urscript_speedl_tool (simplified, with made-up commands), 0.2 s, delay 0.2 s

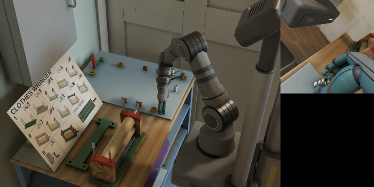R 88 1214 1312, 0 100 0, -24 0 -97, 23, tips 13 22 104, 18 58 105, 4 57 105. Base. Camera 1249, -1 65 76, 100 1 0

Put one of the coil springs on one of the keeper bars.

speedl(in_tool([0.000, 0.000, 0.000, 0.00, 0.00, 0.00]), a=5)
rq_move(233)
set_thumb([0.001, 0.020, 0.003])
set_index([0.000, -0.022, 0.003])
set_middle([0.000, -0.026, 0.000])
set_base([0.000, 0.000, 0.00])
